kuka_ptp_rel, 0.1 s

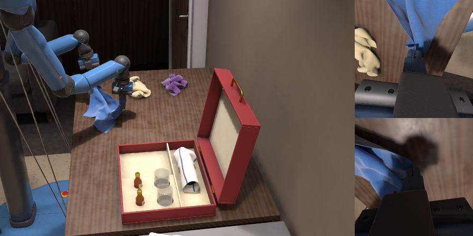R joints -39 17 79 2 -97 -41, 431 75 66, -3 1 -100, 99 -17 -3, 1. L joints 6 -28 136 3 -97 -96, 299 227 139, 20 -4 -98, -98 1 -20, 2. Torso joints 768. Base. Camera 431 -1816 1172, 12 84 -53, 99 -13 1

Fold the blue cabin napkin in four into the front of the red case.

R: PTP_REL {A1 -0.06, A2 -0.03, A3 0.48, A4 0.01, A5 -0.46, A6 0.07}
R: GRIP(0.0)
L: PTP_REL {A1 -0.26, A2 0.09, A3 0.33, A4 -0.05, A5 -0.41, A6 0.28}
L: GRIP(0.0)
SET_torso({t1 9.5})
